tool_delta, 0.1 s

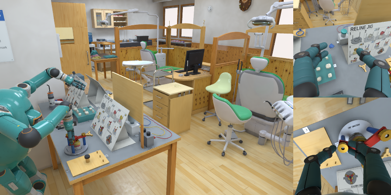R -483 700 1105, 2 100 0, -32 1 95, 29, tips 0 -23 146, 12 23 147, -12 22 147. L -519 487 1554, 80 57 18, 25 -5 -97, 73, tips 0 46 145, 12 -45 147, -12 -44 147. Base. Camera 801, 0 35 94, 100 1 0

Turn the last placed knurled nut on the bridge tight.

R499500500500500443500t500499500i500501500m500500500 L500500500500500500501t500501500i500499500m500500500 B500500500
